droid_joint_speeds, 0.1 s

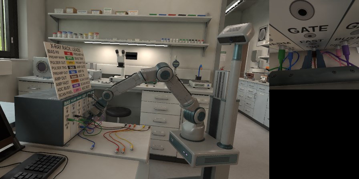R joints -16 40 -28 87 18 23 5, 750 -65 53, 55 -19 -82, -34 -94 -1, 11. Torso joints 301. Base. Camera 713 1078 439, -21 -97 -15, -98 21 6

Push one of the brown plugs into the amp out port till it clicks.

[-0.10, -0.07, -0.07, 0.17, -0.04, -0.07, 0.03, 0.75, 0.000, 0.005, 0.000, -0.01]
